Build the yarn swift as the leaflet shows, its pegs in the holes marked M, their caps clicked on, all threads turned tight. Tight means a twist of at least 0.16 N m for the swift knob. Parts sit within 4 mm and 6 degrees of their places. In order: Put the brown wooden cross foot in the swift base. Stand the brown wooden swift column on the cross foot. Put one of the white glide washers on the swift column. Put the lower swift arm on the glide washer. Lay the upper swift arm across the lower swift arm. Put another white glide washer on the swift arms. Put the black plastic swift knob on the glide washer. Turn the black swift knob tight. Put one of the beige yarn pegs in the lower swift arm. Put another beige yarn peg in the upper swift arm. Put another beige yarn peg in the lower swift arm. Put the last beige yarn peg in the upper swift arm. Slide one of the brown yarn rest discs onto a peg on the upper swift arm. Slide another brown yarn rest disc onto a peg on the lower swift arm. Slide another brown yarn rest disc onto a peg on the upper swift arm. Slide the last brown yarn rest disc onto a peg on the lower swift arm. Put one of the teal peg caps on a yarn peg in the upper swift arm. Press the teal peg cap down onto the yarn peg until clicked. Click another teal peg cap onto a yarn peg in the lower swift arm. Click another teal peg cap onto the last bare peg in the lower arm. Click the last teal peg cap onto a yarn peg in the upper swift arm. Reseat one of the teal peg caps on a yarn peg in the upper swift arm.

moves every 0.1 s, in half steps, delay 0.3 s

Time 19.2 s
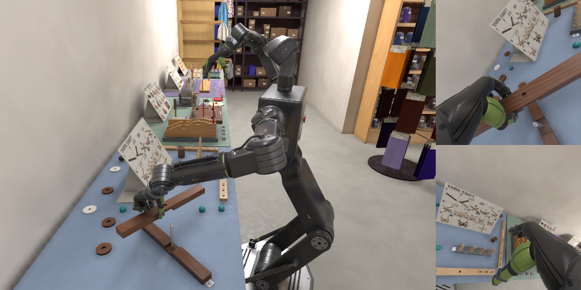C525 R496566584500600500406500535096t515488623i521606624m504606625r487607622l472604602e555534642 L448652436504600506572501431034t515478624i523429626m506429625r490461582l479456577e532581411

hold
hold
L503496501
L504498499502500499500
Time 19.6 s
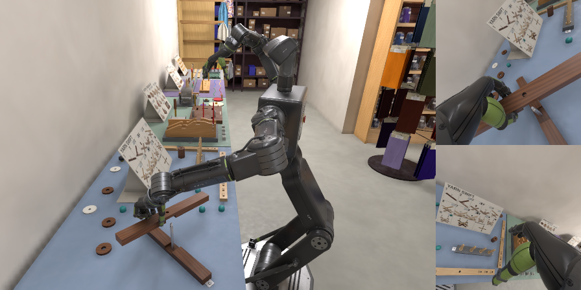C525 R496566584500600500406500535096t515488623i521606624m504606625r487607622l472604602e555534642 L449655434505600505571500430034t515478624i523429626m506429625r490461582l479456577e531581411

L510498492504500499500
L516500484506502498500
L518504479506502498500
L517510482
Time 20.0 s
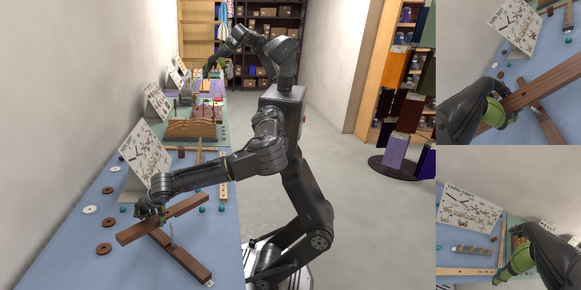C525 R496566584500600500406500535096t515488623i521606624m504606625r487607622l472604602e555534642 L449655433505600506571500429034t515478624i523429626m506429625r490461582l479456577e532581411

L511514490502500499500
L505516496
L503510501
hold
